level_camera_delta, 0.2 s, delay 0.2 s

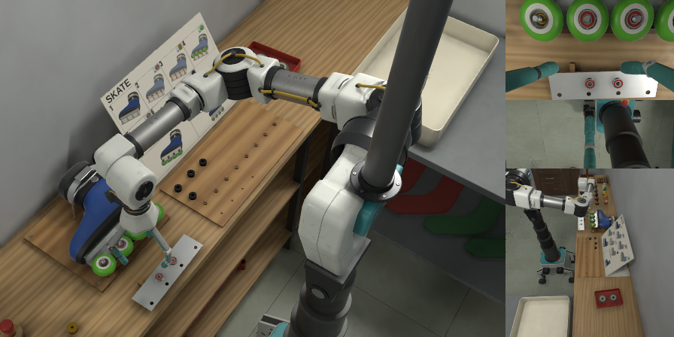R -201 1373 779, 0 100 0, 90 0 44, 91, tips 0 -51 200, 44 25 200, -46 27 200. Base. Camera 1487, 3 80 60, 100 -4 0

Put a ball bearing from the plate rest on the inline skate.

R504506497500500500462t500521471i482490471m517490475
